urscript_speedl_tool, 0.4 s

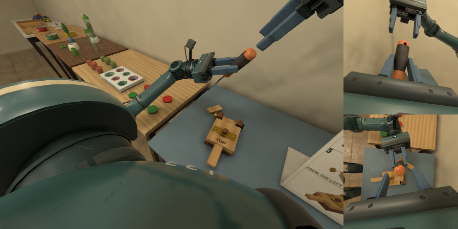R 223 78 319, -31 88 36, 44 -20 88, 58. L 193 159 348, 80 -34 -49, -44 22 -87, 32. Base. Head 42 48. Camera 466, 0 74 67, 100 0 0

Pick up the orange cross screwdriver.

speedl(in_tool([-0.004, -0.003, 0.010, -0.01, -0.01, 0.01]), a=5) # right
rq_move(120) # right
speedl(in_tool([0.001, 0.001, 0.000, 0.00, 0.01, 0.01]), a=5) # left
rq_move(212) # left
set_base([0.000, 0.000, 0.000])
set_head([0.00, 0.00])
